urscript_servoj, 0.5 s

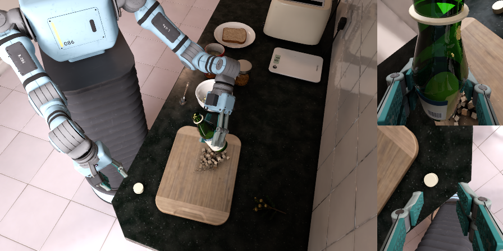R joints 69 -12 48 9 -110 -164, 558 -55 135, 8 25 -97, 0 -97 -25, 46. L joints 36 32 88 66 -79 -72, 563 258 143, 62 -55 -56, -78 -38 -50, 52. Torso joints 388. Camera 993 -16 915, -53 25 -81, 42 91 0
servoj([1.2104, -0.2136, 0.8406, 0.1635, -1.9222, -2.8686]) # right
rq_move(157) # right
servoj([0.6223, 0.5499, 1.5292, 1.1558, -1.3722, -1.2648]) # left
rq_move(145) # left
set_torso([0.388])

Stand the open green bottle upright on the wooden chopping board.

servoj([1.2083, -0.2133, 0.8456, 0.1644, -1.9247, -2.8683]) # right
servoj([0.5972, 0.2902, 1.6184, 0.8837, -1.2696, -0.8677]) # left
rq_move(166) # left
